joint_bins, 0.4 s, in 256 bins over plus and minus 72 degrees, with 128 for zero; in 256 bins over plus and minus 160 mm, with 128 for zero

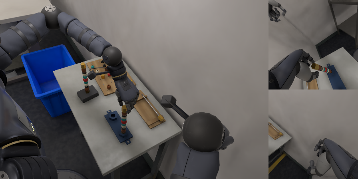R joints 132 82 -106 113 -94 79 -148, 478 -391 386, 0 0 -100, 100 0 0, 21, tips 16 22 106, 17 73 107, 6 44 74, -10 40 66, -22 39 59. L joints 98 22 -101 99 106 -46 -20, 462 -65 223, 3 2 -100, 2 100 2, 18, tips 15 -23 125, 15 -70 126, 6 -43 74, -10 -40 64, -21 -39 59. Torso joints 726. Base. Camera 143 -465 895, 45 50 -74, 78 -62 6

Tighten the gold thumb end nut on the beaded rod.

128 128 128 128 128 128 128 56 128 128 128 128 128 128 128 128 128 128 128 128 128 128 128 137 127 119 146 75 129 225 50 128 128 128 128 128 128 128 128 128 128 128 129 128 128 128 127 128 128 128
